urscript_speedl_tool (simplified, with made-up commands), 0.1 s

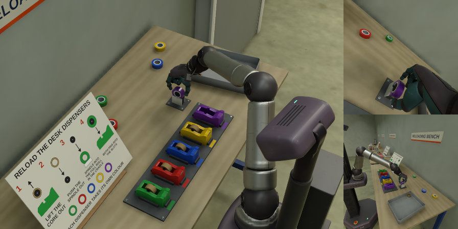R 29 1371 1473, 0 100 0, -87 0 50, 36, tips 15 11 124, 15 82 126, 7 43 74, -10 40 66, -21 39 59. Base. Camera 1440, 0 72 70, 100 0 0

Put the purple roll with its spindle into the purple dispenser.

speedl(in_tool([0.000, 0.000, 0.000, 0.00, 0.00, 0.00]), a=5)
rq_move(171)
set_thumb([-0.001, 0.059, 0.000])
set_index([0.000, -0.042, 0.000])
set_middle([0.000, 0.000, 0.000])
set_ring([0.000, 0.000, 0.000])
set_little([0.000, 0.000, 0.000])
set_base([0.000, 0.000, 0.00])
